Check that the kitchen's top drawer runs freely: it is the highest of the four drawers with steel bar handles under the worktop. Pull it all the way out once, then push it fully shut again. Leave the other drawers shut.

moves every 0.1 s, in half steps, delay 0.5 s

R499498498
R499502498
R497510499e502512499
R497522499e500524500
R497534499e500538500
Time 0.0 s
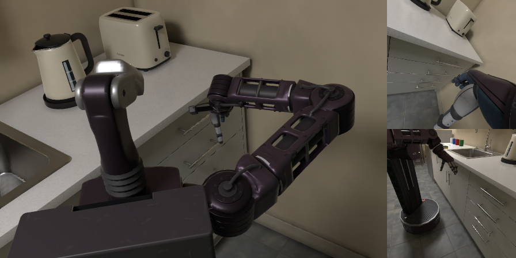C533 R497668498500600500489500599080t513490603i518589604m503590605r489590602l476588586e557622438

R499544498e502544499
R499552498e502546499
R499550498e502544499
R499544498e502542499
R497536499e502538499
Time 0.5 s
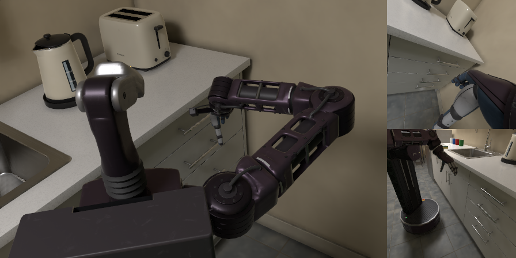C533 R497670498500600500489500599080t513490603i518589604m503590605r489590602l476588586e557624438

R497534499e500536500
R497534499e500536500
R499534498e501536497
R499540498e501542497
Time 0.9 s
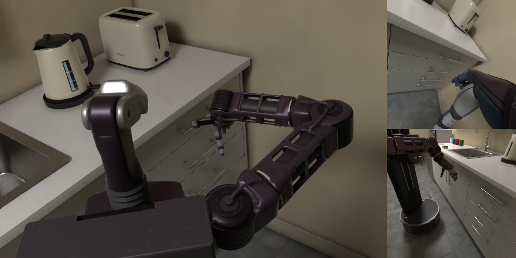C533 R497679498500600500489500599080t513490603i518589604m503590605r489590602l476588586e557632438

R499544498e501548497
R497550499e500552500
R497550499e500552500
R497548499e502552499
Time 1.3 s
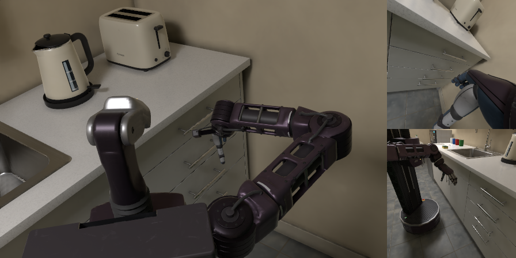C533 R497686498500600500489500599080t513490603i518589604m503590605r489590602l476588586e557639438

R499548498e502550499
R499544498e502546499
R499542498e502542499
R499536498e501538497
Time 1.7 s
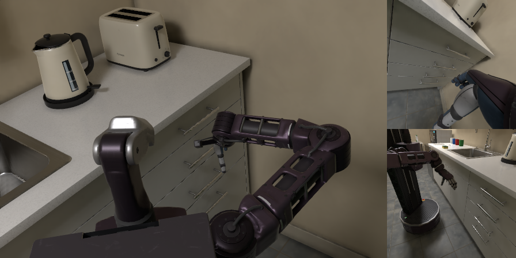C533 R497695498500600500489500599080t513490603i518589604m503590605r489590602l476588586e557648438

R499542498e501542497
R497546499e500548500
R497544499e500548500
R497534499e502544499
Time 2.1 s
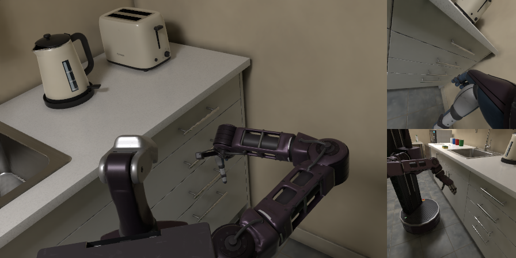C533 R497704498500600500489500599080t513490603i518589604m503590605r489590602l476588586e557658438

R499522498e501532497
hold
hold
hold
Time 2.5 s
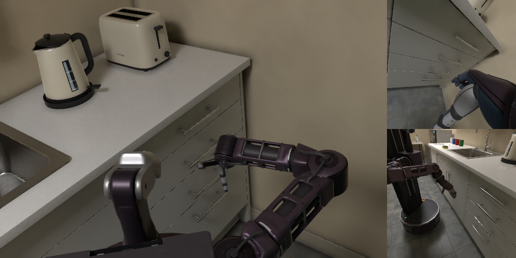C533 R497713498500600500489500599080t513490603i518589604m503590605r489590602l476588586e557666438

hold
hold
hold
R499498503507496501500t500511501i500488501m500488500r500488500l500491504
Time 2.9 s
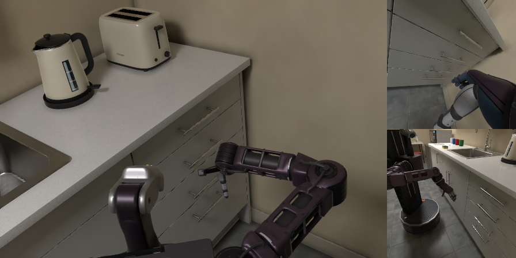C533 R497718498500600500489500599080t513490603i518589604m503590605r489590602l476588586e557672438

R500494509514490504500
R502490520522484506500t500512501i500487500m500488500r500489500l500492504
R503486526528482509500t500511500i500490500m500488500r500489500l501492503
R504484532533480509500t500512500i500488500m500488500r500488500l501489502
R506482536533480509500t500511500i500489500m500488500r500489500l500492501
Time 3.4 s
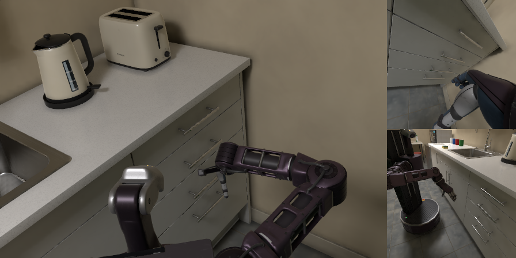C533 R497718498500600500489500599080t513490603i518589604m503590605r489590602l476588586e557672438

R505480541533480509500t500504500i500495500m500495500r500495500l500495500
R503480542533480509500t500503500i500497500m500496500r500496500l500496500
R503478546534480511500t500503500l500496500
R504478548534480511500t500499500i500499500m500499500
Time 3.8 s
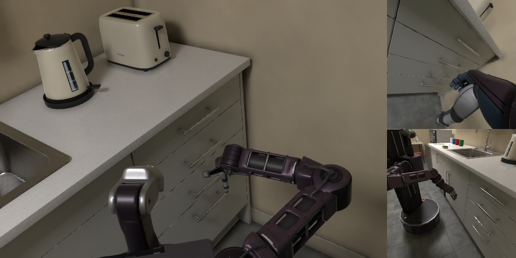C533 R497716502496599512481487597059t513503605i518574605m503575605r490576602l476578591e560674435

R502478552534480511500t500506499i500496499m500497499
R500478553534480511500t500502500i500499500m500499500
R497478557534482511500i500501500
R497476559534482511500i500502500m500501500
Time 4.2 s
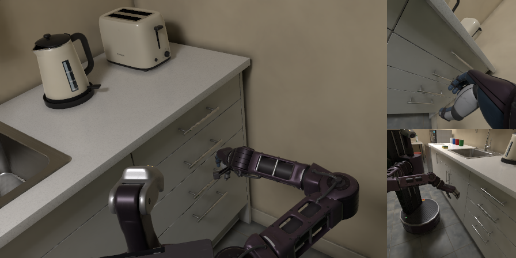C533 R498712510487594532470466589040t513512605i518564605m503565605r490566602l477569592e563677432

R493478561534482511500i500501500m500501500
R487478562535482513500
R482484563534484515500
R478486563534484515500
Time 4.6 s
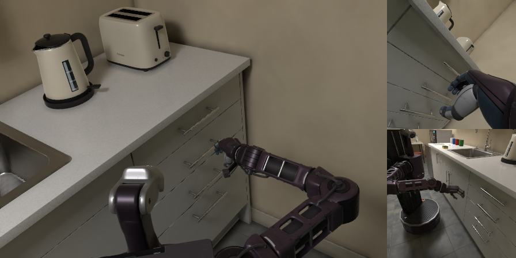C533 R498708521475584548462445574033t513516604i518561605m503562605r490564602l477566592e563680432

R475490558530486513500
R474494547525488511500
R476496534519492510500
R479498523514494508500
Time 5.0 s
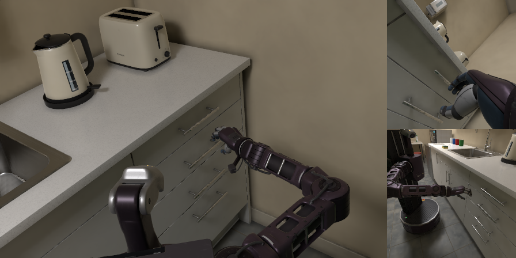C533 R497703533462569561459428556035t513516605i518563605m503563605r490564602l477566592e558685438

R486498512
R493498504504498503500
hold
hold
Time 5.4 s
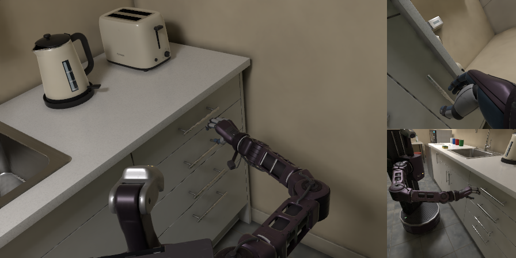C533 R492701544450552569461415536035t513516605i518563605m503563605r490564602l477566592e549692446

hold
hold
hold
R498498497
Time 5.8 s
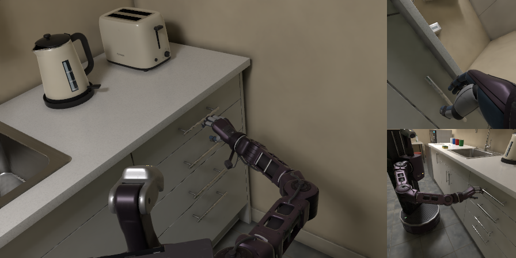C533 R489701548446546570463412529035t513516605i518563605m503563605r490564602l477566592e545695450

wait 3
R479498512
R460496527
R445496538
R448496538t500501500m500499500r500497500l500497500e439488539
R456502532t500508499i500496500m500498500
